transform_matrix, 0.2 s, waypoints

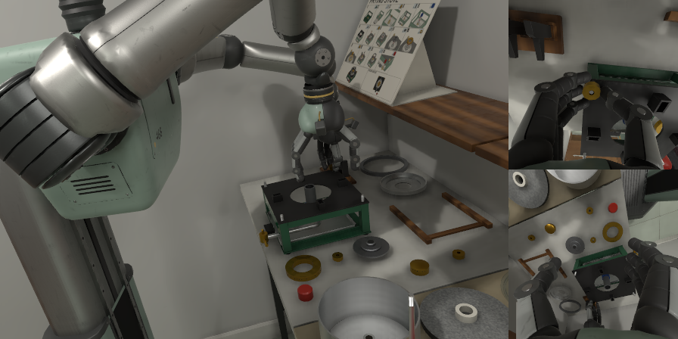R 409 146 1094, 0 0 -100, -100 5 0, 99, tips 0 -59 145, 23 58 147, 0 58 147, -23 58 147. L 464 537 924, 0 1 -100, 23 -97 -1, 22, tips 0 18 144, 23 -12 144, 0 -22 147, -23 -12 145. Base. Camera 338 -659 1448, -9 92 -38, 99 3 -17
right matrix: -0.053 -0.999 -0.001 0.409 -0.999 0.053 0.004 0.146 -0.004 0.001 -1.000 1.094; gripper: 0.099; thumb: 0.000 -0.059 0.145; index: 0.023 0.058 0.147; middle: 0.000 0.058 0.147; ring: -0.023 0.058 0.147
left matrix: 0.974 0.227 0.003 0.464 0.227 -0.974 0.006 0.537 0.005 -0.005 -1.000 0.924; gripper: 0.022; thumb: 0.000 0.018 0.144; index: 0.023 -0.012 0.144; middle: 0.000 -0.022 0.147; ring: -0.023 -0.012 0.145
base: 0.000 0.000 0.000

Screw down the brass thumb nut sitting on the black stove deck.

right matrix: -0.053 -0.999 -0.002 0.409 -0.999 0.053 0.004 0.146 -0.004 0.002 -1.000 1.094; gripper: 0.100
left matrix: 0.968 0.253 0.002 0.463 0.253 -0.968 0.006 0.539 0.003 -0.005 -1.000 0.923; gripper: 0.020; thumb: 0.000 0.019 0.144; index: 0.023 -0.013 0.144; middle: 0.000 -0.023 0.147; ring: -0.023 -0.013 0.145
